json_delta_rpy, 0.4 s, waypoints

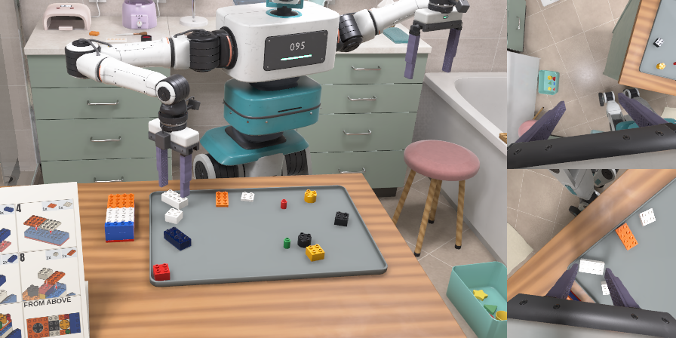R 266 -418 52, 0 0 -100, 93 36 0, 65. L 364 288 297, 0 0 -100, 0 -100 0, 128. Base. Camera 1511 -936 838, -75 45 -48, 49 87 5

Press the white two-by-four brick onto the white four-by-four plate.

{"right": {"position": {"x": -0.8, "y": 0.5, "z": -16.1}}, "left": {"position": {"x": 0.0, "y": 0.3, "z": 0.5}}, "base": {"forward": -0.4, "left": 0.0, "turn_left": 0.0}}
